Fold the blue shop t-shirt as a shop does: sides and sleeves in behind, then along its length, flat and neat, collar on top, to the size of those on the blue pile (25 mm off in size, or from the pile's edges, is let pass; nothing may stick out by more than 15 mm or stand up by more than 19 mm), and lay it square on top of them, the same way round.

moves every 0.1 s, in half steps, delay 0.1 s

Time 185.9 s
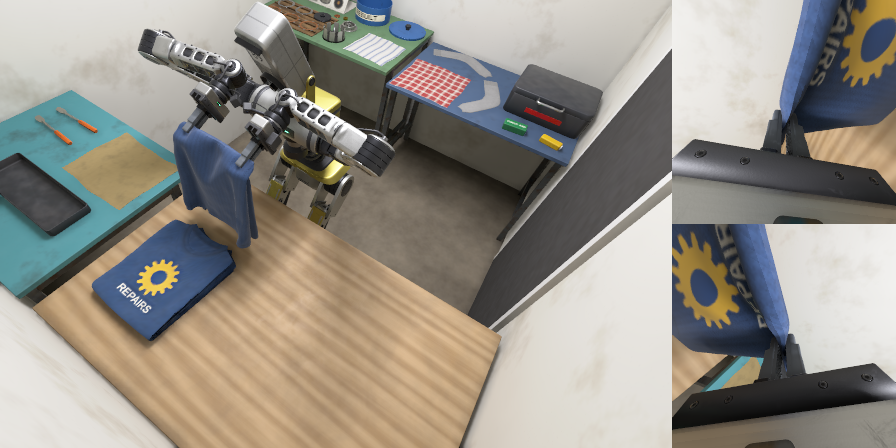C553 R411670448446542427475409466008e376649519 L452670417446542427525591534008e536646410

R491512506 L492514508
R492514508501500498500 L494514510501498498500
R492514508503500497500 L494512510503498497500
R492512508 L492512510
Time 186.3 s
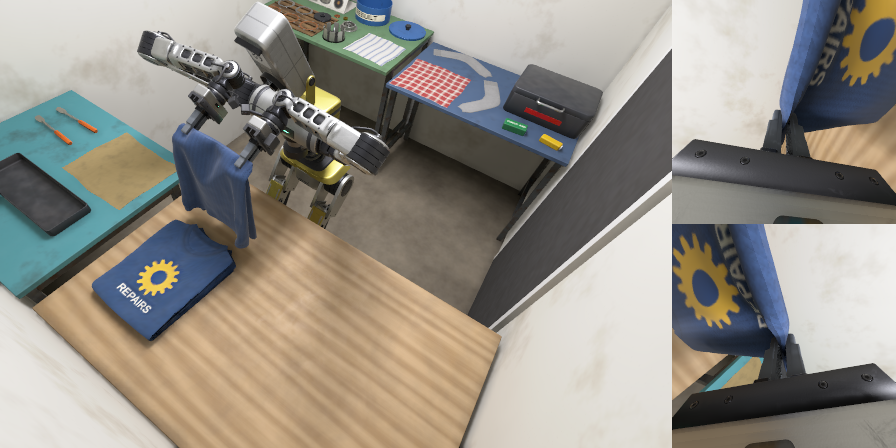C553 R409673449447544427474410465008e374651521 L451673419448544427526590535008e533645410

R491512506502498500500 L494514508502498500500
R491512506502498500500 L496514507502498500500
R493514504 L495514503
R496516499502500500500 L496516501502500500500
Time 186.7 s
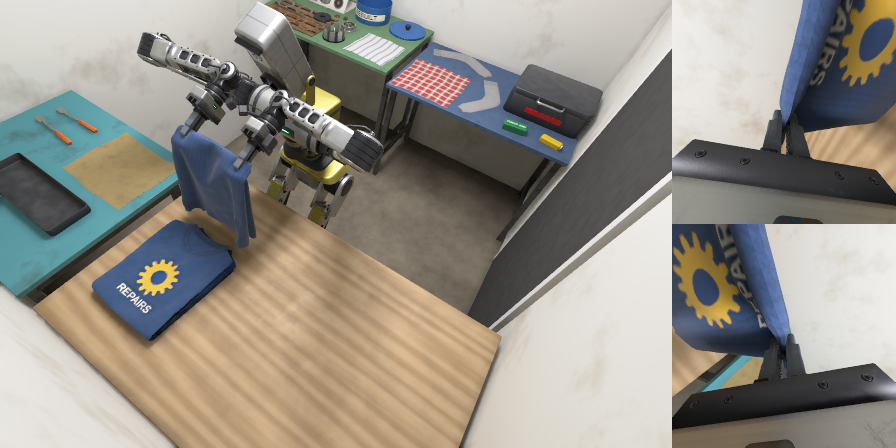C553 R407676450449545427474411463008e372654524 L449676421449545427526589537008e529644410

R497518497 L496518499
R498518499501500498500 L496518499502500500500
R496518499501500498500 L496518499501500498500
R495516497502500500500 L497516497501500498500
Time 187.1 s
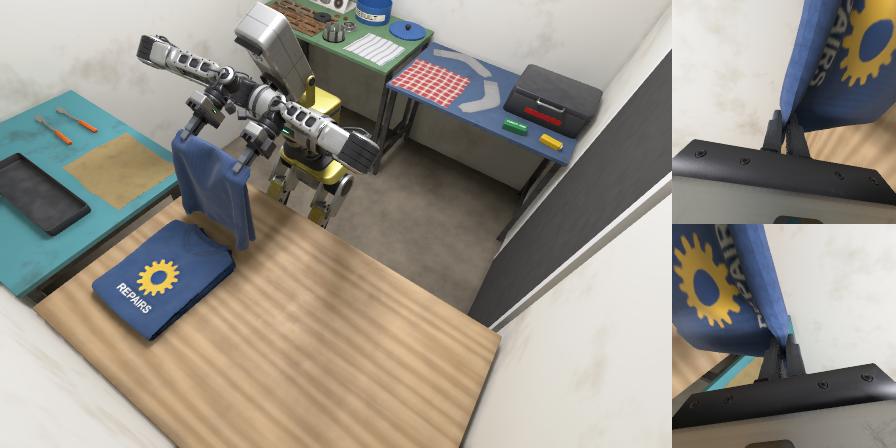C553 R406680450449547428473412462008e370656523 L448680420449546427527589538008e526645409

R494514493504500499500 L494514493504500499500
R493514489503500497500 L493512487504500499500
R491512488503500497500 L490512486503500497500
R489512488503500497500 L491512488505500497500
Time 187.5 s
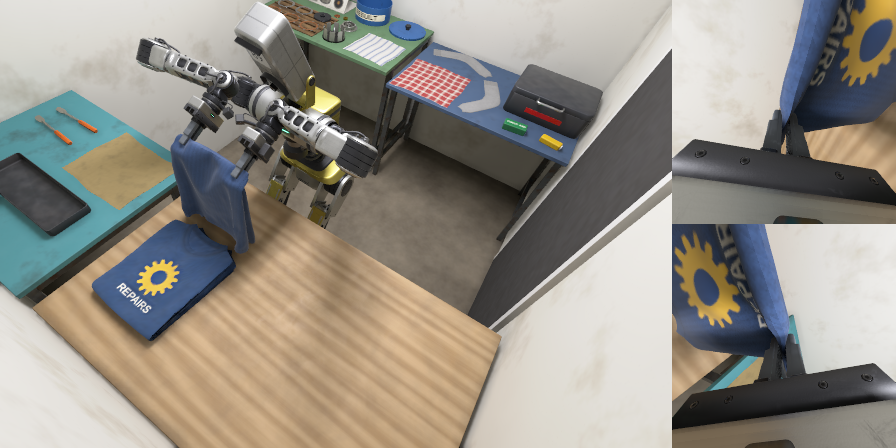C553 R405683448450549429472413460008e370658523 L447683418450548428528588540008e526646408

R491512488503500497500 L491512488
R491512488503500497500 L490512486503500497500
R487512483505500497500 L488514484505500497500
R483512480505500497500 L483514482505500497500
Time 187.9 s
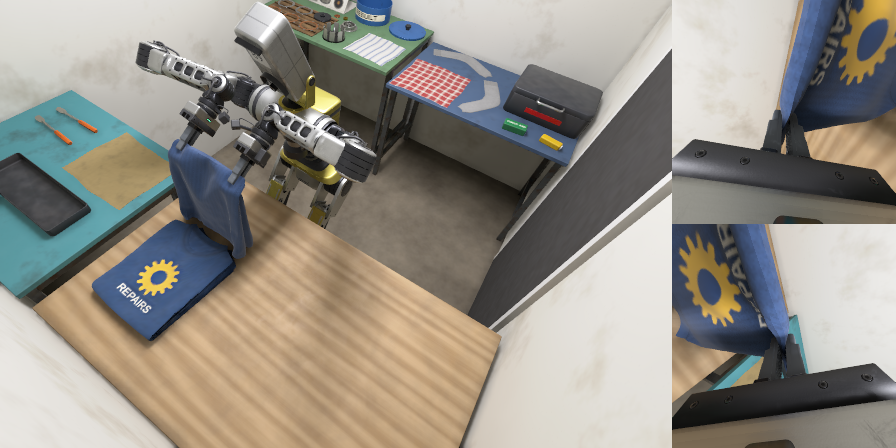C553 R403685445451552430470414458008e369660522 L445685415451552430530586542008e526649406

R484514479505500497500 L483512480505500497500
R483514480505500497500 L484512479505500497500e499506496
R484512479503500497500 L484512479505500497500
R483512480503500497500 L484512477503500497500
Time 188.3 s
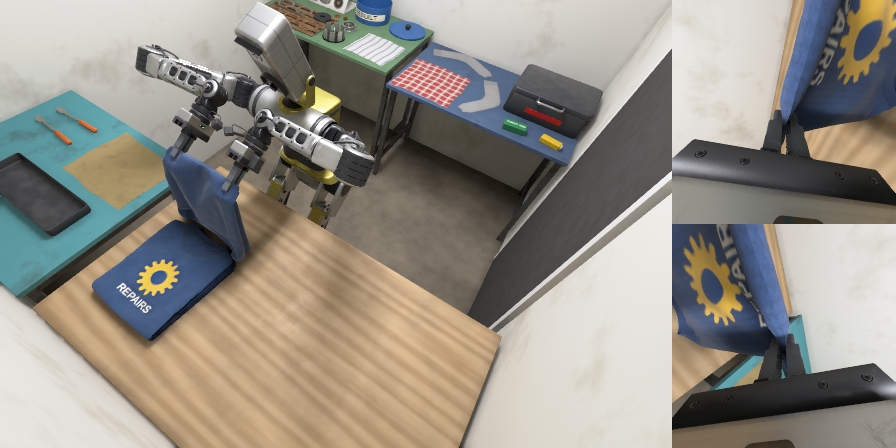C553 R399689440452556433468417454008e368663520 L441689410452556433532583546008e525651404

R484514479505500495500 L482514478505500497500
R484514477505498495500 L483514480505500497500
R484514477505500497500 L484514479505500497500
R483514480505500497500e501502496 L484514479505500495500
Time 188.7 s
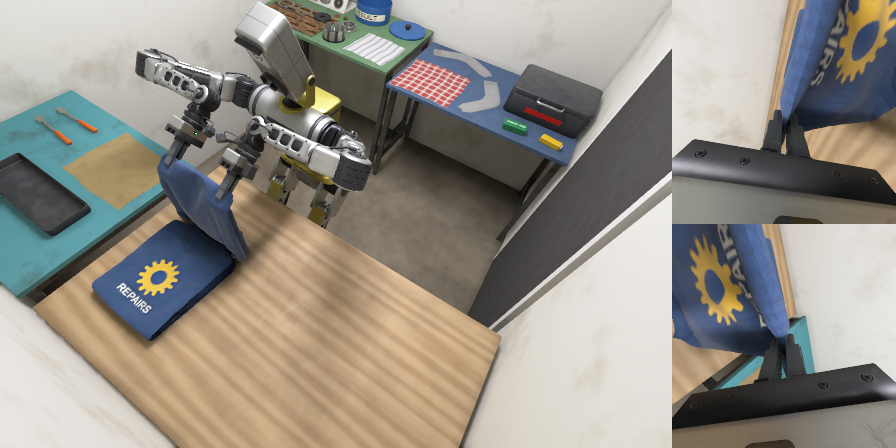C553 R396691435454560434466420451008e367665519 L438691406454559434534580549008e524654403

R484514479505500497500 L484514477505500497500
R483512480505500497500 L483514480505500497500
R484514479505500497500 L484514479505500497500
R483514480505500495500 L483514480505500497500
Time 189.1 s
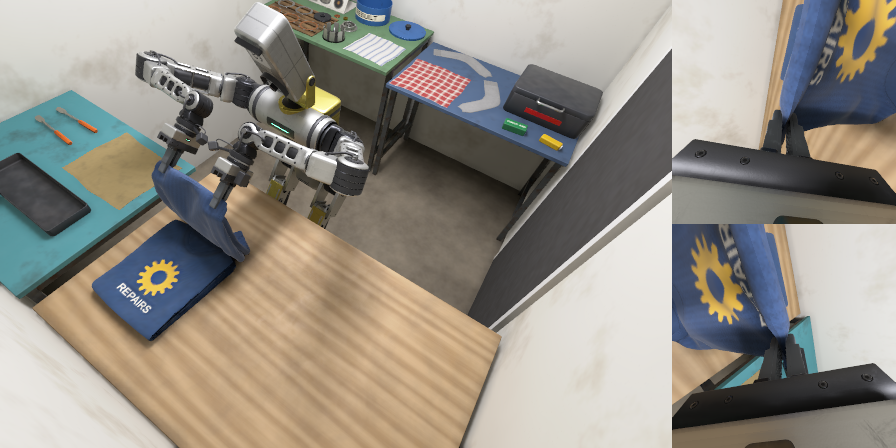C553 R392695430455564437463423448008e367666517 L434695400456564437537577552008e522657401

R483514480505500495500 L483514480505500497500
R484514479505500497500 L484514479505500497500
R486514479503500497500 L484514479505500497500
R485514481503500497500 L487516481505500497500
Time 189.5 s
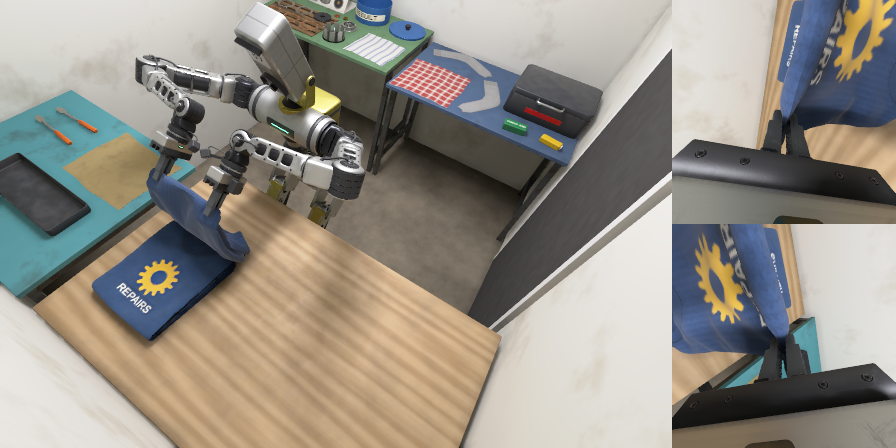C553 R389698426457567440461426445008e367668515 L431698396457567439538574555008e521659400

R485516483505500497500 L487516483505500497500
R487516483505498497500 L485514483503500497500
R487514483503500497500 L485514483503500497500e490502500
R485514483503500497500 L485514483505500497500
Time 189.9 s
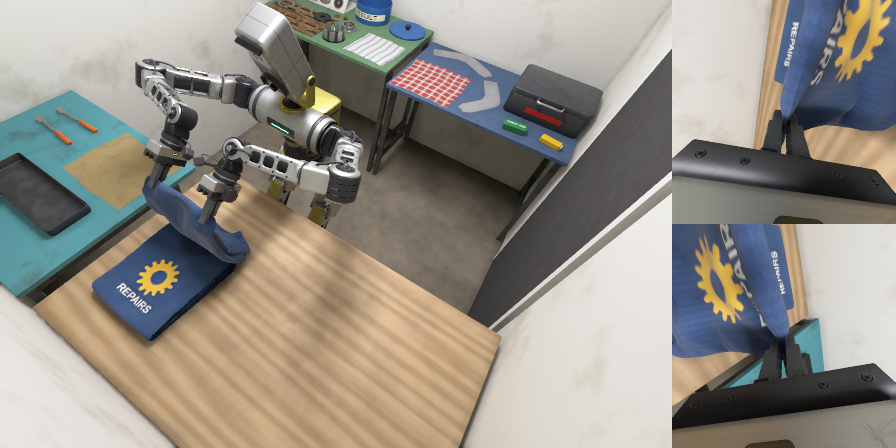C553 R386701422459570442460429442008e367670513 L428701392459570442540571557008e519661400

R485514483505500497500 L487514483505500497500
R487514483505500495500 L487514483505500497500
R491510490 L493510489
hold
